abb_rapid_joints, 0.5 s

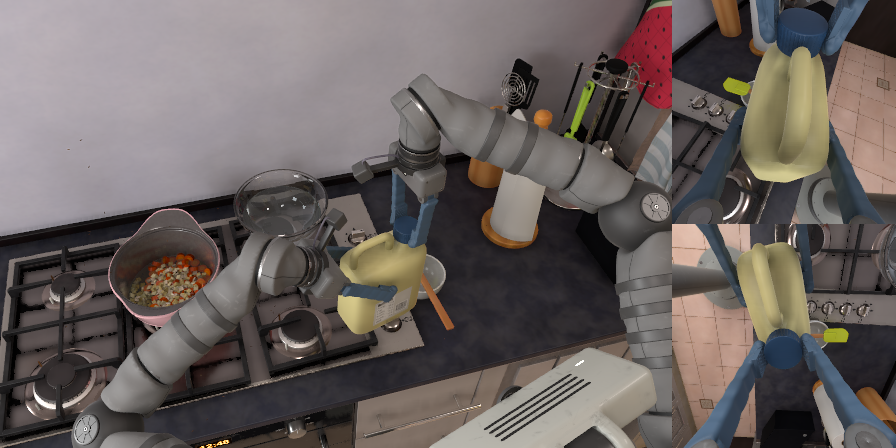R joints 119 9 -91 68 -111 130 87, 533 4 338, 0 0 -100, 95 31 -1, 43. L joints 72 51 -52 120 -107 77 -26, 508 72 255, 29 -73 -62, -93 -36 -2, 86. Camera -152 257 1122, 67 -12 -73, -18 -98 0
T_ROB_R: MoveAbsJ [119.3,8.7,-91.2,68.1,-111.0,130.4,86.9], vmax, fine, tool0;
T_ROB_R: g_MoveTo 42.7;
T_ROB_L: MoveAbsJ [72.2,51.0,-51.6,119.6,-106.8,76.8,-25.8], vmax, fine, tool0;
T_ROB_L: g_MoveTo 86.3;

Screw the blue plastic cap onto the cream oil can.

T_ROB_R: MoveAbsJ [117.9,8.8,-88.6,68.7,-114.8,132.8,122.0], vmax, fine, tool0;
T_ROB_R: g_MoveTo 37.4;
T_ROB_L: MoveAbsJ [72.1,51.0,-51.4,119.4,-106.5,76.8,-25.6], vmax, fine, tool0;
T_ROB_L: g_MoveTo 81.5;
